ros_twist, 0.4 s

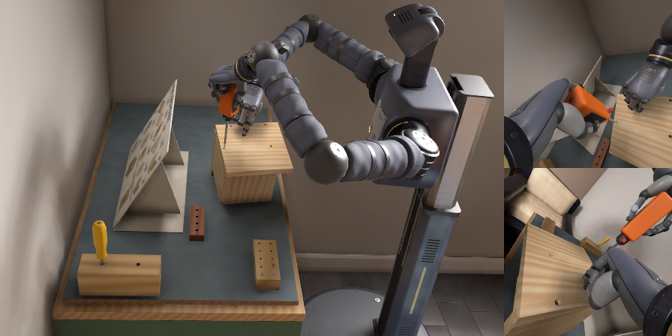R 489 -11 212, 19 29 -94, 21 92 32, 0, tips 21 44 80, 17 51 125, 7 43 74, -10 40 66, -22 39 59. L 540 87 361, 4 -18 -98, -80 58 -14, 36, tips 16 -20 124, 23 -71 125, 5 -70 125, -10 -43 56, -22 -42 51. Base. Camera 466 1508 1093, 0 -83 -55, -100 -5 8

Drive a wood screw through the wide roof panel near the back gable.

right_twist: {linear: {x: -0.001, y: 0.000, z: 0.000}, angular: {x: 0.00, y: 0.00, z: 0.00}}
right_gripper: {position: 0.000}
right_thumb: {thumb_x: 0.000, thumb_y: 0.000, thumb_z: 0.000}
right_index: {index_x: 0.000, index_y: 0.000, index_z: 0.000}
right_middle: {middle_x: 0.000, middle_y: 0.000, middle_z: 0.000}
right_ring: {ring_x: 0.000, ring_y: 0.000, ring_z: 0.000}
right_little: {little_x: 0.000, little_y: 0.000, little_z: 0.000}
left_twist: {linear: {x: 0.000, y: 0.000, z: -0.008}, angular: {x: 0.00, y: 0.01, z: -0.01}}
left_gripper: {position: 0.021}
left_thumb: {thumb_x: 0.000, thumb_y: 0.000, thumb_z: 0.000}
left_index: {index_x: 0.000, index_y: 0.000, index_z: 0.000}
left_middle: {middle_x: 0.000, middle_y: 0.000, middle_z: 0.000}
left_ring: {ring_x: 0.000, ring_y: 0.000, ring_z: 0.000}
left_little: {little_x: 0.000, little_y: 0.000, little_z: 0.000}
cmd_vel: {linear: {x: 0.000, y: 0.000}, angular: {z: 0.000}}
